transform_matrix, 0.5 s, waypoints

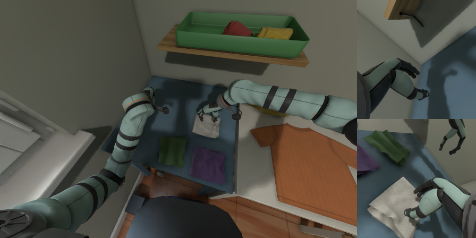R 538 -64 793, -2 -10 -100, 13 99 -10, 45, tips 13 12 105, 18 68 105, 3 70 105. L 560 201 871, 36 9 -93, -89 -25 -37, 44, tips 12 -11 105, 18 -68 105, 3 -68 106. Base. Head 9 41. Camera 195 13 1266, 57 11 -81, 15 -99 -4
right matrix: -0.991 0.129 -0.020 0.538 0.130 0.987 -0.098 -0.064 0.007 -0.099 -0.995 0.793; gripper: 0.045; thumb: 0.013 0.012 0.105; index: 0.018 0.068 0.105; middle: 0.003 0.070 0.105
left matrix: 0.263 -0.894 0.362 0.560 -0.965 -0.246 0.093 0.201 0.006 -0.373 -0.928 0.871; gripper: 0.044; thumb: 0.012 -0.011 0.105; index: 0.018 -0.068 0.105; middle: 0.003 -0.068 0.106
base: 0.000 0.000 0.000
head: 0.151 0.720

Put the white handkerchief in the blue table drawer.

right matrix: -0.993 0.122 -0.004 0.545 0.122 0.992 -0.043 -0.021 -0.002 -0.043 -0.999 0.776; gripper: 0.046; thumb: 0.013 0.010 0.105; index: 0.018 0.069 0.105; middle: 0.003 0.069 0.106
left matrix: 0.263 -0.894 0.362 0.560 -0.965 -0.246 0.092 0.201 0.007 -0.373 -0.928 0.871; thumb: 0.012 -0.012 0.105
base: 0.000 0.000 0.001
